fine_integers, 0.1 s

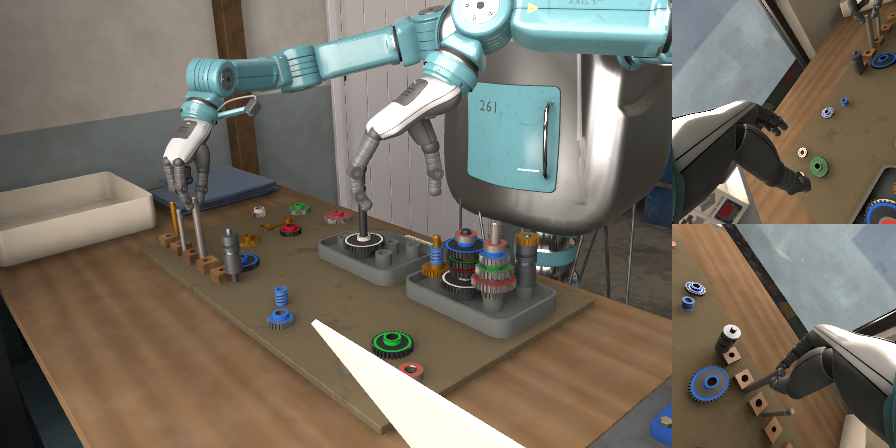R 658 -267 935, 0 0 -100, 93 37 0, 2, tips 15 33 124, 16 57 125, 7 44 65. L 567 150 1013, -1 0 -100, -94 34 1, 79, tips 15 0 124, 24 -94 125, 6 -94 125. Base. Camera 1048 652 1227, -57 -75 -34, -78 62 -6
65793,-26655,93457,-17602,-26014,6,218,1500,3339,12411,1590,5713,12535,673,4402,6487,56725,14988,101322,18061,-25629,-49,7942,1492,50,12447,2415,-9360,12512,645,-9424,12543,0,0,0

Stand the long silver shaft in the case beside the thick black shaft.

65415,-26235,96357,-17609,-26022,-19,39,1695,4640,12011,1777,4463,12081,670,4401,6279,56694,14983,101321,18061,-25631,-44,7943,1475,36,12449,2408,-9397,12598,641,-9445,12543,8,2,1
